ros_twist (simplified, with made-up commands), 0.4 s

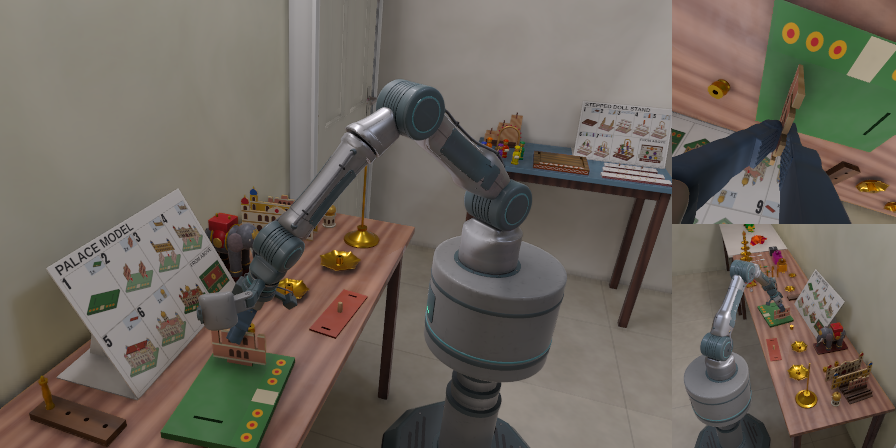R 579 416 93, 40 0 -92, 1 100 0, 5. Base. Camera 222 1246 778, 16 -89 -43, -98 -19 3

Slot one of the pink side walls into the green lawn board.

twist: {linear: {x: 0.000, y: -0.001, z: -0.024}, angular: {x: 0.00, y: 0.00, z: 0.00}}
gripper: {position: 0.000}
cmd_vel: {linear: {x: 0.000, y: 0.000}, angular: {z: 0.000}}
